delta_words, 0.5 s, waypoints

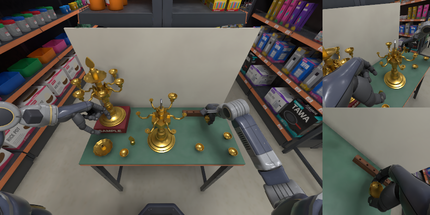R 256 558 432, 2 100 1, -4 -1 100, 32, tips 15 23 125, 24 69 125, 6 70 125, -10 41 64, -21 39 57. L -211 381 274, 52 85 -6, -40 18 -90, 32, tips 15 -14 124, 15 -79 125, 6 -43 74, -10 -40 66, -21 -39 59. Base. Head 0 47. Camera 673, 0 73 68, 100 0 0

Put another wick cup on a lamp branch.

R left 89 up 112 away 3 ccw 5 tipright 1 close 2t500502500m500499500r500500501l500500501 L right 0 open 1t500500500i500500500m500500500l500500499 B500500500
